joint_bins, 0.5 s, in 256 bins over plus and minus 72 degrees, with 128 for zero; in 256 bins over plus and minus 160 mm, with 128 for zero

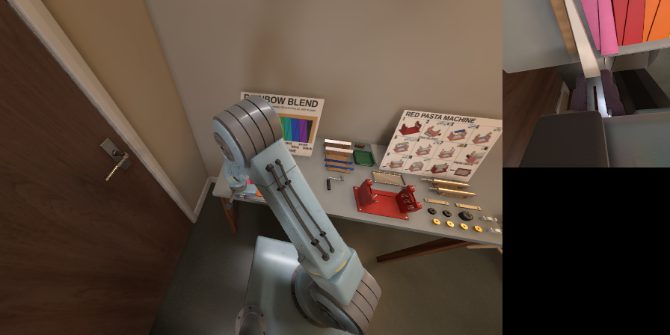R joints -58 43 -12 121 20 21 16, 343 328 38, 0 0 -100, 7 -100 0, 20. Torso joints 526. Camera 12 201 724, 58 13 -80, 22 -98 0

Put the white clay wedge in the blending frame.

132 133 129 124 128 127 127 0 128
